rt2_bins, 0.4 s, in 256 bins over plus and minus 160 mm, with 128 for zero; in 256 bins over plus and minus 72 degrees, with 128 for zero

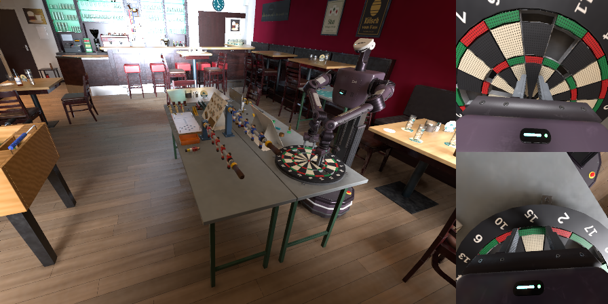R 462 11 55, -15 -14 -98, -69 73 0, 56. L 587 215 56, 0 0 -100, 99 13 0, 23. Base. Camera 1800 970 852, -45 -74 -50, -86 51 2

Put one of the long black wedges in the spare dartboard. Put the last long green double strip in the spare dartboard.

0 128 128 124 128 128 128 147 128 128 123 128 128 128 255 128 128 128
